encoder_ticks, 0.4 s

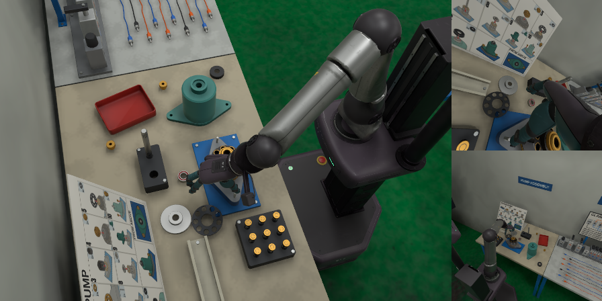R joints -13 17 11 99 -40 47 66, 543 132 980, -6 -3 -100, 94 -34 -4, 96, tips 15 -12 123, 24 106 124, 6 107 125, -10 40 66, -21 39 60. Torso joints 594. Base. Camera 686 576 2022, -17 -46 -87, -96 28 4
1895,2239,2179,3177,1590,2579,2803,96,15,-12,123,24,106,124,6,107,125,-10,40,66,-21,39,60,594,0,0,2048

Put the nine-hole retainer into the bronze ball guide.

1798,2352,2136,3074,1551,2748,3034,96,15,-12,123,24,105,124,6,107,125,-10,40,67,-21,39,60,594,0,0,2048
